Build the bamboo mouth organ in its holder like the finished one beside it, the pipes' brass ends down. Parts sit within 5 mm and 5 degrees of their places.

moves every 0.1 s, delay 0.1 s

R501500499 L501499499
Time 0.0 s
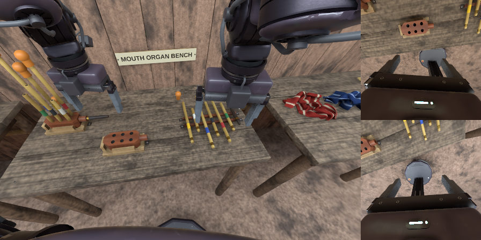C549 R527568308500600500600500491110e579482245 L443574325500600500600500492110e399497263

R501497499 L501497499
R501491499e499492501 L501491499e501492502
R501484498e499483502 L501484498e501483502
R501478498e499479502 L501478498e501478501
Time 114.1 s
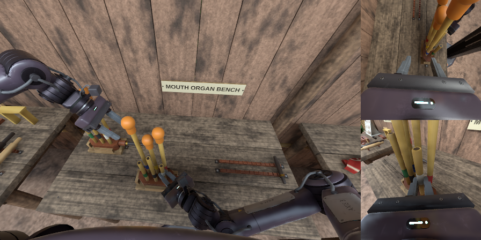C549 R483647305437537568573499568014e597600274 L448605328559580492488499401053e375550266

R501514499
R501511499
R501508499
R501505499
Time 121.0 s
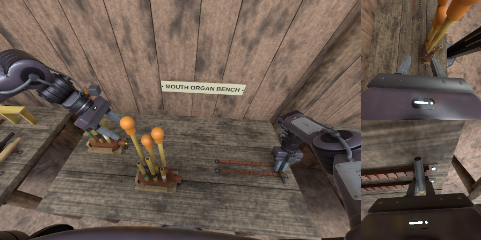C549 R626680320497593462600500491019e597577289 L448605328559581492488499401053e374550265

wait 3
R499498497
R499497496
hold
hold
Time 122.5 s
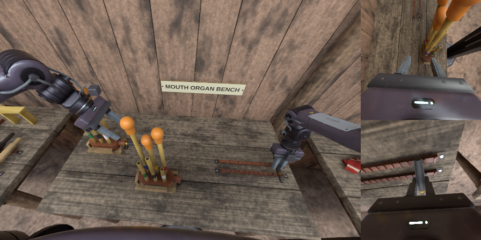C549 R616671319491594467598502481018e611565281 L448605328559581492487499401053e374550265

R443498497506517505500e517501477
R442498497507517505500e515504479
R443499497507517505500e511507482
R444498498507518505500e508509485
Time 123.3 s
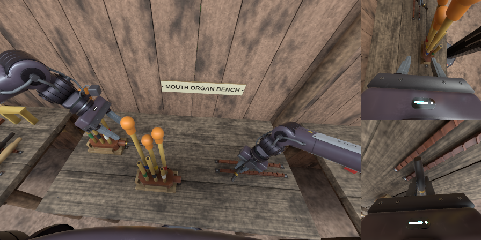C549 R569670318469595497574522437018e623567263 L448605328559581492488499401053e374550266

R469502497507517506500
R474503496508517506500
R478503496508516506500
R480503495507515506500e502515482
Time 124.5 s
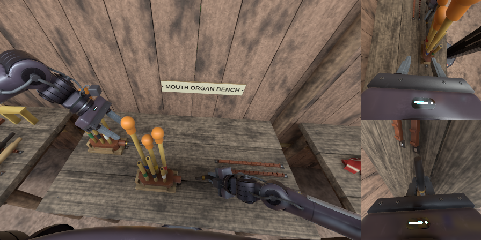C549 R534671309464580549507554416018e623587239 L448605328559581492488499401053e374550266

R472503490503510504500
R475506495502506502500
R481507498501503501500
R489505500
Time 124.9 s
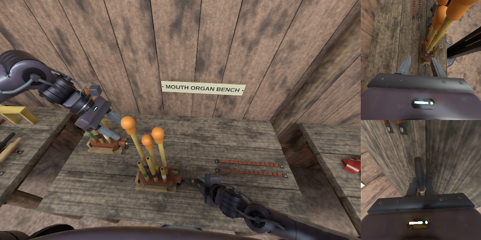C549 R523672306467576556493557418018e617598237 L448605328559581492488499401053e375550266

R496502500
hold
hold
hold
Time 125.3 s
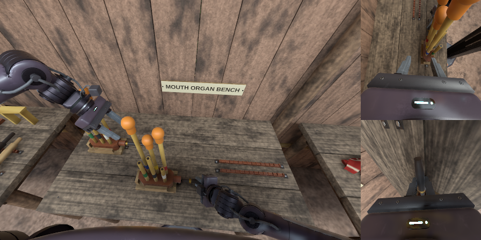C549 R521674306467576556493557419018e614601237 L448605328559581492488499401053e375550266

hold
hold
R502500501
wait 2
R500500499
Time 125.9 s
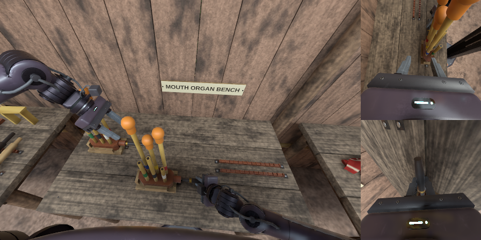C549 R521674306467576556493558419018e615600237 L448605328559580492488499401053e375550266

R498500500500500499500
R496500500500501499500
R494499500
R493499500
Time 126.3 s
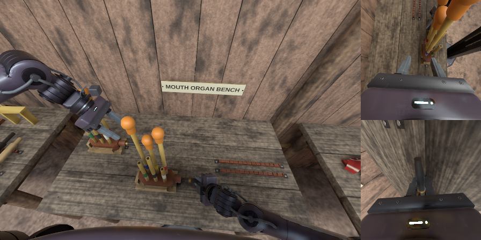C549 R520674307468576557493558419018e613602237 L448605328559581492488499401053e374550266

R491499500500500500500
R490500500
R489500500
R489500500
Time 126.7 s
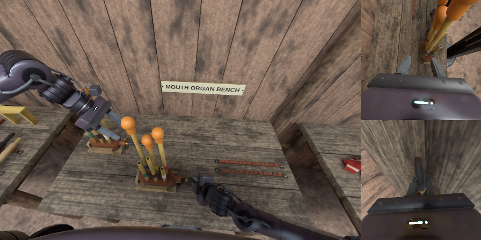C549 R516674307469576557492557418018e611604238 L448605328559581492488499401053e375550266

R491499500e492509499
R494499499e493508496
hold
hold
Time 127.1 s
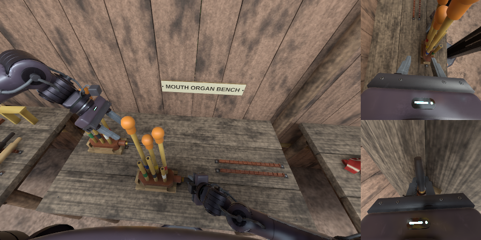C549 R512673307469576556493557418018e607608238 L448605328559580492488499401053e375550266

hold
hold
hold
R500500499500500500511
hold
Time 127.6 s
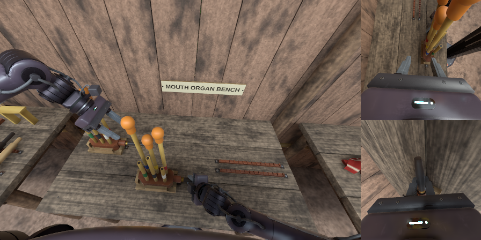C549 R512673307469576556493557418018e607608238 L448605328559580492488499401053e375550266

hold
hold
R501499499
R505496497
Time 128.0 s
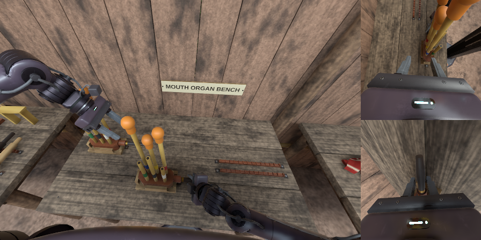C549 R512674307469576556493557418029e607608238 L448605328559580492488499401053e375550266

R509493494
R516489489
R525485486
R534483484
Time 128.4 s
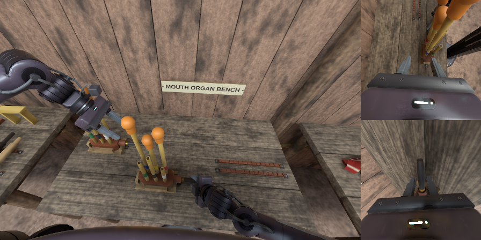C549 R517670304469576556493557418029e611605236 L448605328559580492488499401053e375550266

R539484483
R542486484
R540488485
R530491489
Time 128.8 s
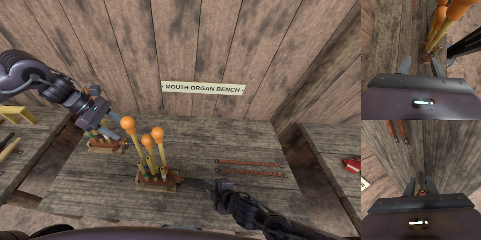C549 R534663298469576556493557418029e623588230 L448605328559580492488499401053e374550266

R518494493
R508497496
hold
hold
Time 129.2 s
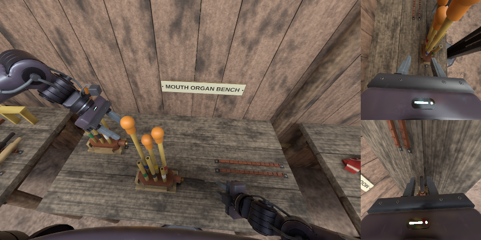C549 R541661295469576556492557418029e628576228 L448605328559581492488499401053e374550266

hold
hold
hold
hold
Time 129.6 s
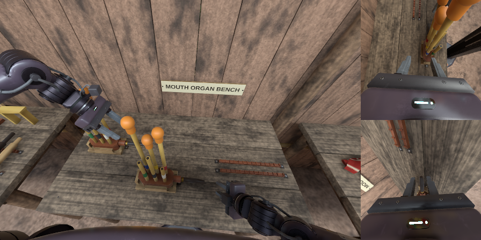C549 R541661295469576556493557418029e628576228 L448605328559581492488499401053e374550266

hold
hold
hold
hold
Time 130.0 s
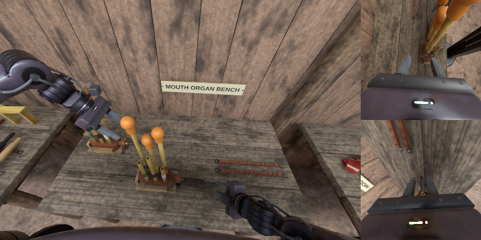C549 R541661295469576556493557418029e628576228 L448605328559581492488499401053e374550266

done
